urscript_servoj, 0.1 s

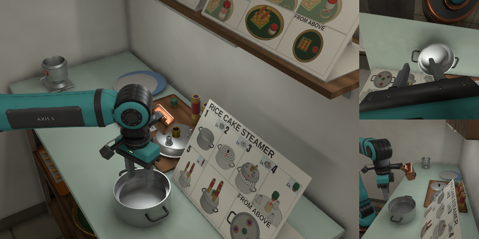R joints 44 -7 94 0 93 -54, 436 -364 215, -1 -1 -100, -17 99 -1, 50. Camera -17 -1007 968, 55 59 -59, 73 -68 -1
servoj([0.7662, -0.1169, 1.6335, -0.0082, 1.6225, -0.9352])
rq_move(138)

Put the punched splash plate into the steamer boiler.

servoj([0.6237, -0.1213, 1.6749, 0.0040, 1.5878, -0.8969])
